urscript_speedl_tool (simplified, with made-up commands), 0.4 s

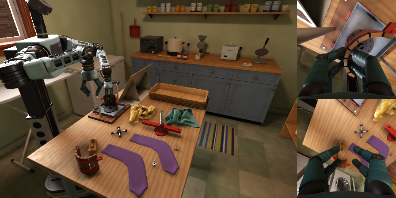R -310 396 831, 0 100 1, 98 0 19, 30, tips 19 -23 131, 19 23 131, -19 22 131, -19 -23 131. L -318 607 1205, -1 100 1, 12 1 -99, 2, tips 19 9 130, 19 -8 131, -19 -8 131, -19 11 130. Base. Camera 725, 0 47 88, 100 0 0

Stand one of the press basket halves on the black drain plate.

right: speedl(in_tool([0.000, 0.000, 0.000, 0.00, 0.00, 0.00]), a=5)
right: rq_move(187)
right: set_thumb([0.000, 0.000, 0.000])
right: set_index([0.000, 0.000, 0.000])
right: set_middle([0.000, 0.000, 0.000])
right: set_ring([0.000, 0.000, 0.000])
left: speedl(in_tool([-0.002, 0.003, 0.000, 0.00, 0.00, 0.00]), a=5)
left: rq_move(255)
left: set_thumb([-0.003, 0.058, 0.050])
left: set_index([0.003, -0.075, 0.105])
left: set_middle([0.003, -0.072, 0.105])
left: set_ring([0.003, 0.077, 0.098])
set_base([0.000, 0.000, 0.000])
